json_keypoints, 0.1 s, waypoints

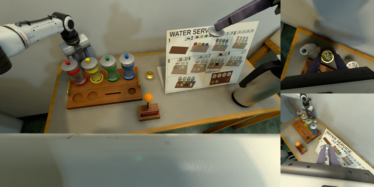R 501 -248 349, 41 46 -79, 74 -67 0, 12. L 643 330 31, 9 8 -99, 65 -76 0, 49. Base. Head 0 60. Camera 136 0 556, 50 0 -87, 0 -100 0
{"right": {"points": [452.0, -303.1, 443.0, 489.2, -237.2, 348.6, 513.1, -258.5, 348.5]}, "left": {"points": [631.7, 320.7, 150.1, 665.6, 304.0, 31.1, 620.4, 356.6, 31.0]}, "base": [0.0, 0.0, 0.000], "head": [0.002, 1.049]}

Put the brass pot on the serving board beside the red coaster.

{"right": {"points": [452.1, -303.5, 442.9, 493.7, -241.2, 348.6, 508.6, -254.5, 348.5]}, "left": {"points": [631.5, 320.2, 150.5, 658.5, 311.2, 31.3, 626.1, 348.5, 31.4]}, "head": [-0.005, 1.041]}
